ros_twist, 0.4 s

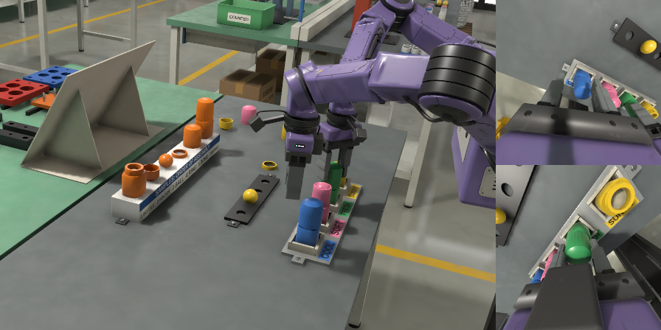R 393 2 94, 0 0 -100, -71 -70 0, 46. L 452 230 154, 0 0 -100, 21 -98 0, 52. Base. Camera 318 1276 682, 19 -88 -42, -96 -25 9

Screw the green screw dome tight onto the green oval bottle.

right_twist: {linear: {x: 0.000, y: 0.000, z: 0.000}, angular: {x: 0.00, y: 0.00, z: 0.05}}
right_gripper: {position: 0.066}
left_twist: {linear: {x: 0.000, y: 0.000, z: 0.000}, angular: {x: 0.00, y: 0.00, z: 0.00}}
left_gripper: {position: 0.052}
cmd_vel: {linear: {x: 0.000, y: 0.000}, angular: {z: 0.000}}
